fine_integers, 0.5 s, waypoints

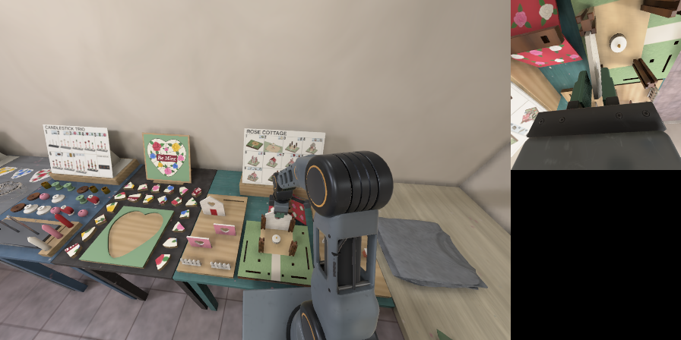R 449 44 147, 0 0 -100, -99 15 0, 19. Base. Camera 24 163 766, 75 -3 -66, -4 -100 0
44920,4363,14659,20497,-23760,2,1888,0,0,0

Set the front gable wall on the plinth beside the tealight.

45603,5990,18244,20495,-23758,3,2588,4,1,1
